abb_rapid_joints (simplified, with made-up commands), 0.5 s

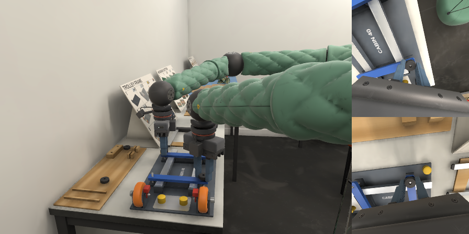R joints 90 17 -96 82 -90 84 -121, 852 75 850, 0 0 -100, 12 -99 0, 26. L joints 101 52 -110 115 91 -76 121, 697 234 852, 0 0 -100, -86 52 0, 26. Torso joints 579. Base. Camera 645 860 1218, 19 -94 -29, -98 -19 -3
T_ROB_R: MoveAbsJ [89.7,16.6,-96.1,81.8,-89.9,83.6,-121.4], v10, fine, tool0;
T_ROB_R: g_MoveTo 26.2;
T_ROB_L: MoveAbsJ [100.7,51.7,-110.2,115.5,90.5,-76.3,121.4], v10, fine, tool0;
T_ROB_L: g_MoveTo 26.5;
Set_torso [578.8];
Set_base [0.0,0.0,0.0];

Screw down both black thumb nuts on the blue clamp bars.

T_ROB_R: MoveAbsJ [89.5,16.7,-95.9,81.7,-89.9,83.7,-56.3], v10, fine, tool0;
T_ROB_R: g_MoveTo 0.3;
T_ROB_L: MoveAbsJ [100.3,51.7,-109.7,115.3,90.5,-76.7,55.9], v10, fine, tool0;
T_ROB_L: g_MoveTo 0.2;
